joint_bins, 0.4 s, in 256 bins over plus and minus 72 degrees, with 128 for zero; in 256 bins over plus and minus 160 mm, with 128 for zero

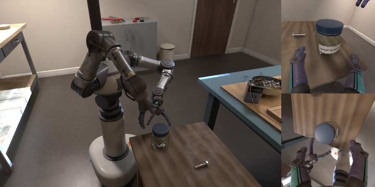R joints 157 -8 -15 107 42 -47 81, 364 -179 827, 26 25 -93, -43 -84 -34, 83, tips 0 -48 96, 8 46 97, -8 47 97. L joints 81 25 76 109 -2 23 -6, 360 -90 731, 45 -84 -31, -88 -47 -1, 83, tips 0 51 96, 8 -49 97, -8 -49 97. Torso joints 106. Camera 605 -685 1293, -42 74 -53, 87 49 -2

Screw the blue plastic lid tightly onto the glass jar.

141 147 130 146 136 145 106 252 128 128 128 128 128 128 128 128 128 158 125 112 134 158 127 127 254 128 128 128 128 128 128 128 128 128 128
